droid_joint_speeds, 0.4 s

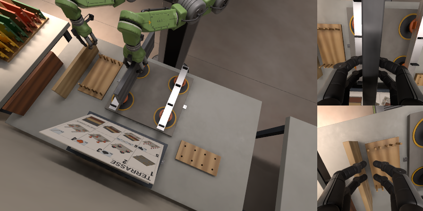R joints 27 -19 79 47 128 138 21, 449 -379 978, 0 0 -100, 17 98 0, 14, tips 18 -15 147, 18 15 147, -18 15 146, -18 -15 147. L joints -30 9 75 24 54 -140 -6, 516 -46 1047, 0 -1 -100, -1 100 -1, 14, tips 18 15 146, 18 -15 146, -18 -15 146, -18 15 146. Torso joints 793. Base. Camera 881 189 1691, -33 -8 -94, -39 92 6

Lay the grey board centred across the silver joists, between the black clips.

[-0.03, -0.05, 0.04, 0.03, -0.02, 0.02, 0.01, 0.89, 0.000, 0.000, 0.000, 0.000, 0.000, 0.000, 0.000, 0.000, 0.000, 0.000, 0.000, 0.000, 0.02, -0.06, 0.05, 0.02, 0.02, -0.01, -0.01, 1.00, 0.000, 0.000, 0.000, 0.000, 0.000, 0.000, 0.000, 0.000, 0.000, 0.000, 0.000, 0.000, 0.000, 0.000, -0.001, -0.002]
